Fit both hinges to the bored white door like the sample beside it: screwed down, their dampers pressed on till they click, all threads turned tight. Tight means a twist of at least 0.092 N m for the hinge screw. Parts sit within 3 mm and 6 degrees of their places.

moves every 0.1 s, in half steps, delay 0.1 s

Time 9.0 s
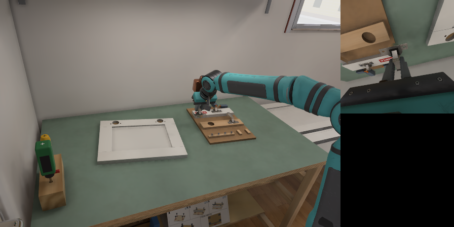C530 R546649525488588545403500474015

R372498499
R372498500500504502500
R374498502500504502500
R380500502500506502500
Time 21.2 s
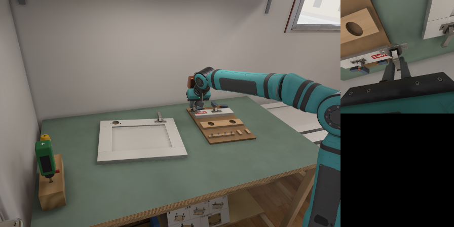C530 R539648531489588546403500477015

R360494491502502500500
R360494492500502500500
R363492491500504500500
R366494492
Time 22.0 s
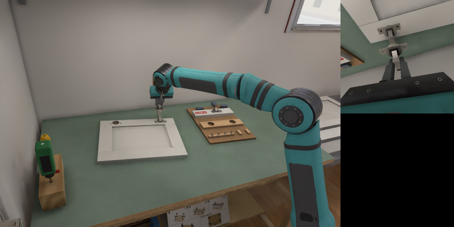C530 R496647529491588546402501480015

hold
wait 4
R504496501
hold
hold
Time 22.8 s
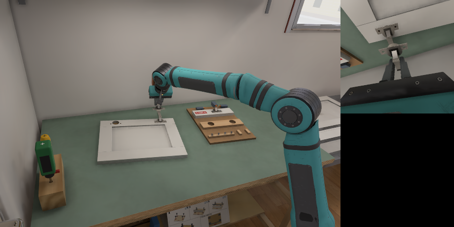C530 R495647529491588546402500479015

R504496499
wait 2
B500503500
B501513500
R500498498 B503527500
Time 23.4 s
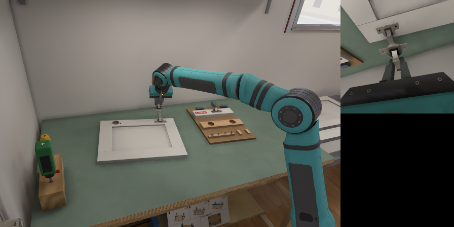C530 R495646529491588546402500479015

B504541500
B505552500
B506560499
B507565499
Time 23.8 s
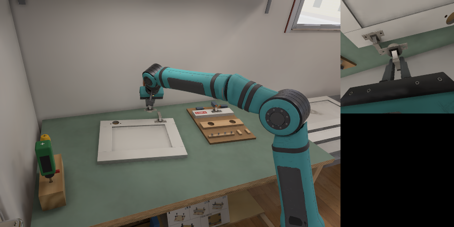C530 R482647523490588546402500479015

B507565500
B506562500
B505556500
B504546500
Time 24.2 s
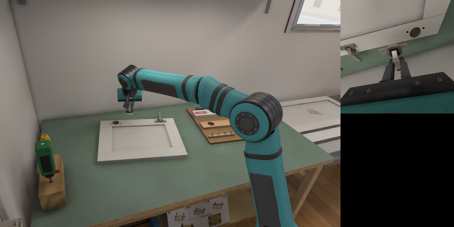C530 R457647514491588546402501480015

B503534500
B502519500
hold
hold
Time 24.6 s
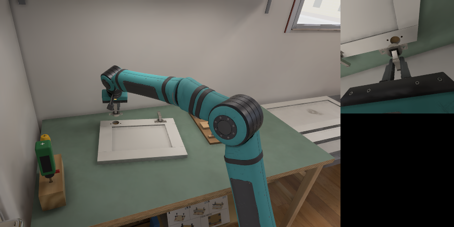C530 R443647508491588547402501480015

hold
hold
hold
hold
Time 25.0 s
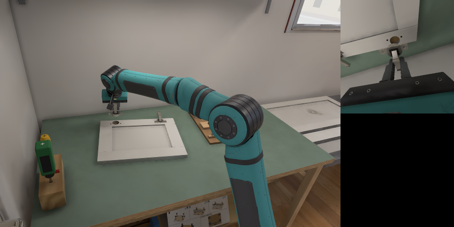C530 R443647508491588546402500480015

hold
R500518510
R498540520
R496562530
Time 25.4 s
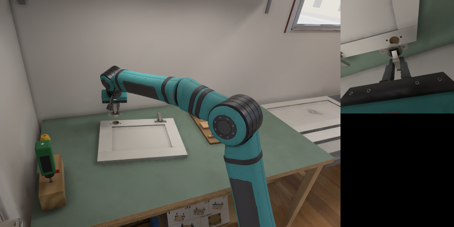C530 R443648509491588546402500480015

R495560532
R497540522
hold
hold
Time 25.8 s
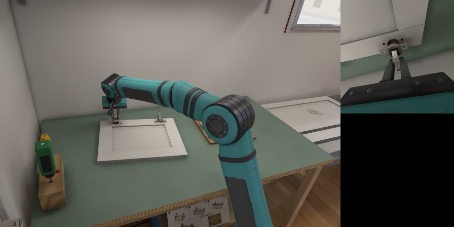C530 R442658514491588546402500480015

R504496499
hold
hold
R502500498500500502500
R502506498
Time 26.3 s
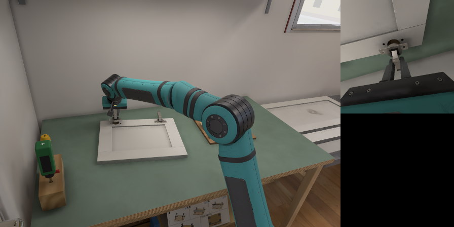C530 R442658514491588546402500480015

R504510499
R504512499
R502510498
R502510498
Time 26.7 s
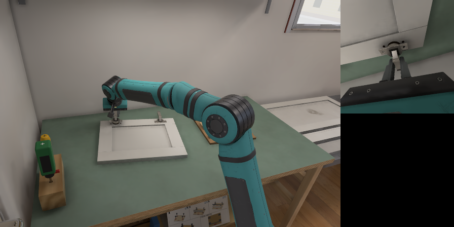C530 R442660514490588546402500480015

R502510498
R502510498
R502510498
R502512498
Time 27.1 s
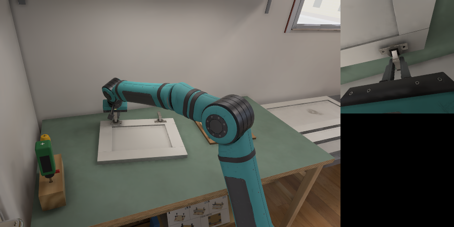C530 R442663514490588546402499480015

R502512498
R502510498
hold
R502496498
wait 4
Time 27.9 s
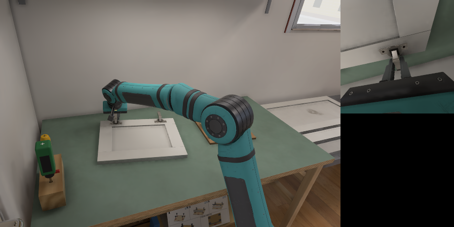C530 R442664514490588546402500480015

hold
R502498498500500500517
hold
hold
R502496500
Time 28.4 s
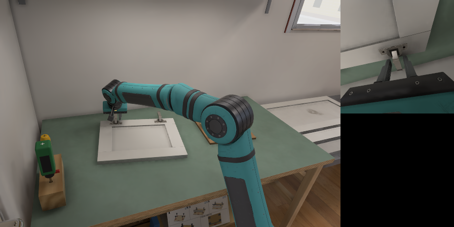C530 R442664514490588546402500480032

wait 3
R508466483
R514434470
R532404464
R556400469
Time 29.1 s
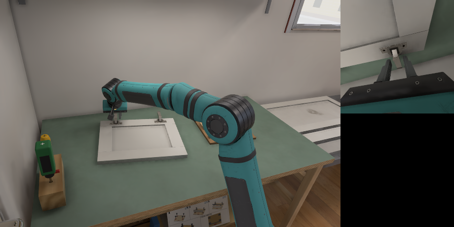C530 R443660512490588546402500480032

R583426476
R606456479
R625482477
R638492476500500500492
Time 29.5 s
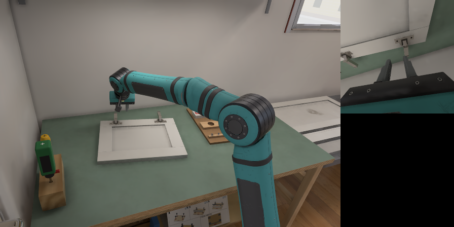C530 R454647507490588546402500480032

R644496475
R646498476
R646498476
R646498476
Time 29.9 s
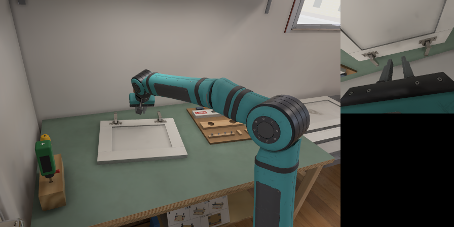C530 R478647504490588546402499479024

R647498474
R645498473
R647498474
R647498474
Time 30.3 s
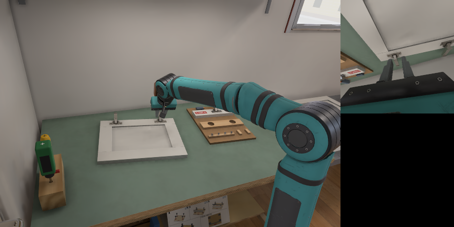C530 R502647499489588546402499479024

R647498474
R644498475
R644498475
R644498475
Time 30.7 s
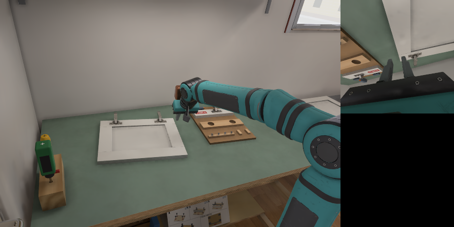C530 R527647495489588546402499479024

R642498475
R636502476
R619512478
R598528482498500498500
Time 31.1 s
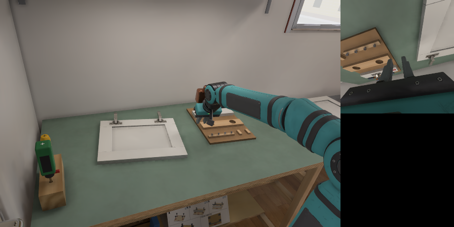C530 R551647491489588546402499479024

R568548486
R542560493
R520548494
R509524498
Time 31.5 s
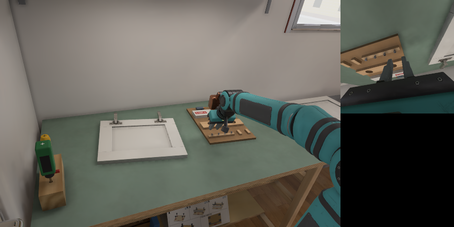C530 R564653489490588546402499479024

hold
hold
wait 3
R497498497
hold
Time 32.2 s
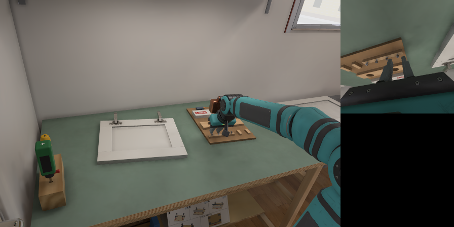C530 R566657489490588546402500479024

hold
hold
hold
R498514508
R497530516
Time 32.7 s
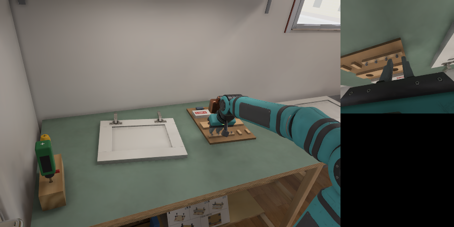C530 R565657489490588546402500479024

R496538520
R497530514
R501514506
hold
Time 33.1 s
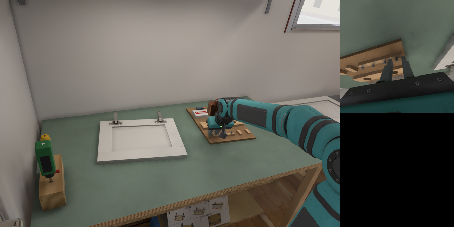C530 R565663492490588546402500479024

R500500500
hold
R500498498500500500476
R500498498
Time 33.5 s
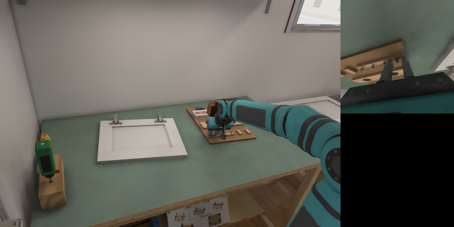C530 R565664492490588546402500479024

hold
hold
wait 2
R500484498
R496466501
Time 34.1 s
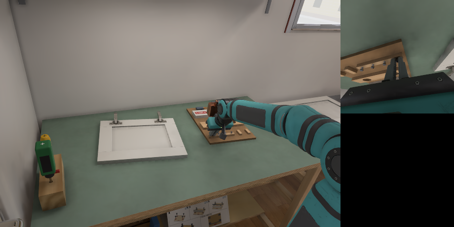C530 R565664492490588546402500479007

R473436511
R444420523
R417430536
R403456543
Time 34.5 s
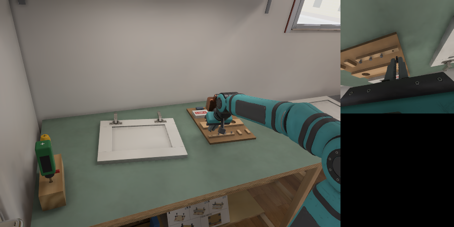C530 R561656494490589545402500479007

R392480549502500500500
R383492551
R376496554
R374498554
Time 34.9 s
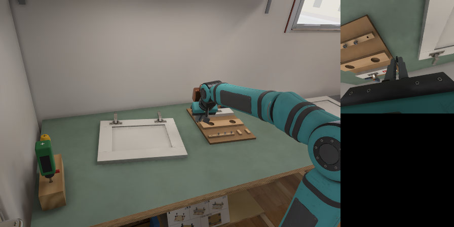C530 R543650502491588546402500480007

R376500554
R381502551
R395508545
R413516537
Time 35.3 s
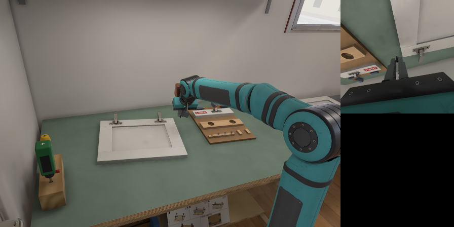C530 R522650511491588546402500480007

R435526527
R455534519
R469542514
R476542509
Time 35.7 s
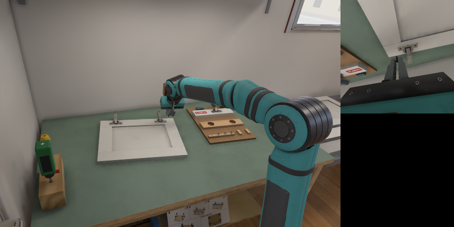C530 R509655517491588546402500480007

R485532505
hold
hold
hold
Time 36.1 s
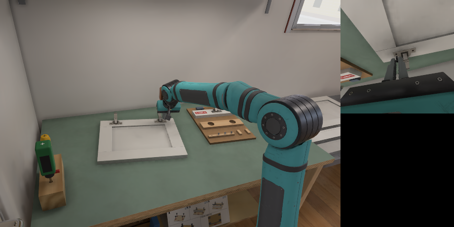C530 R506661518490588546402500479007

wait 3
R502498500
hold
hold
R502500498
R502504498
R502508498
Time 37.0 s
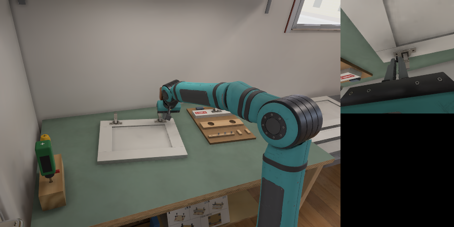C530 R506661519490588546402500479007

R500510500
R500508500
R500508500
R500508498
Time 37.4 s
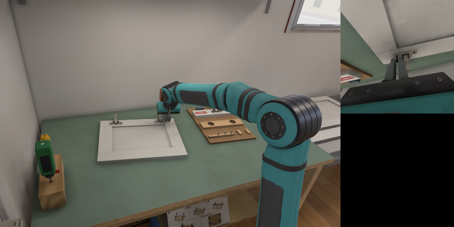C530 R506663519490588546402500479007

R500508498
R500498498
hold
hold
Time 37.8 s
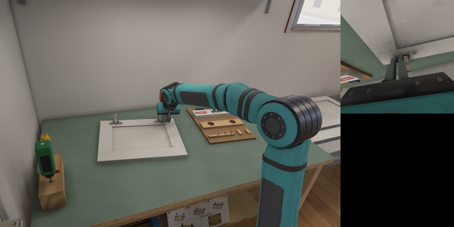C530 R506663519490588547402500479007

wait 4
R502494498
R502492498
R500490498
hold
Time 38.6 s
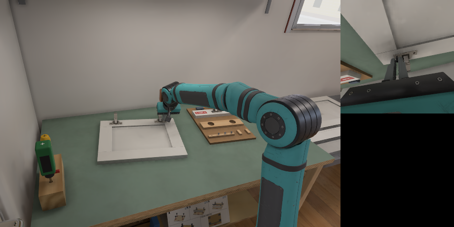C530 R506663519490588546402500479007

R500498498
R500504498
R502506498
R500508500
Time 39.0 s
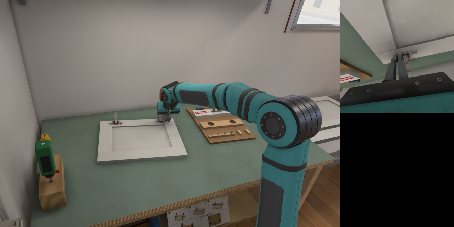C530 R506663519490588546402500479007

R500508500
R502508500
R502504498
R502498498
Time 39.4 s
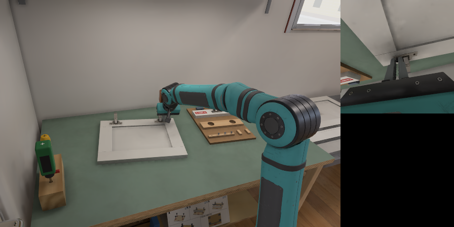C530 R506664519490588546402500479007

hold
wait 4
R502498498500500500510
R502498498500500500507
hold
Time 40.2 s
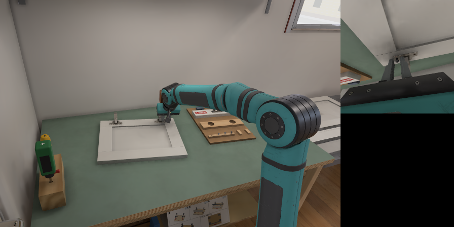C530 R506664519490588546402500479017

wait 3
R505466485
R516438471
R545420460
R576430459
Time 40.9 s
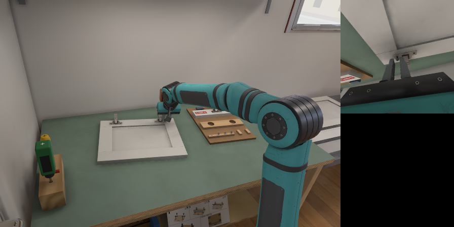C530 R507661517490588546402500479014

R603456458
R615478457500500500509
R624492455
R626496453
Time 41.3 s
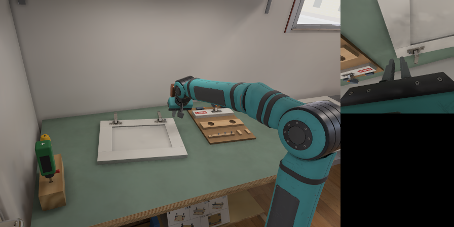C530 R522652510490588546402500479023

R629498452
R629498452
R629498452
R628498454
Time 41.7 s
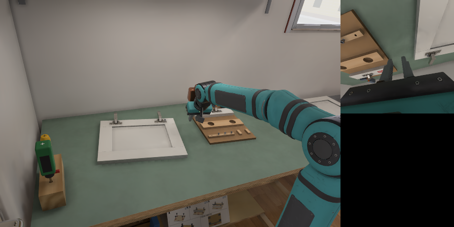C530 R540651503490588546402500479023

R622500455
R611506458
R593522465
R576536471
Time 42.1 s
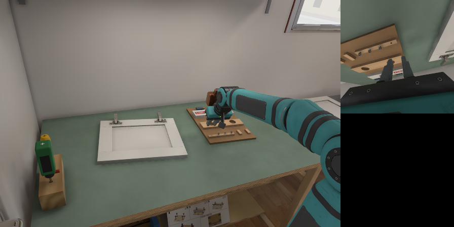C530 R564652495489588546402499479023

R549532482
hold
hold
R500498498
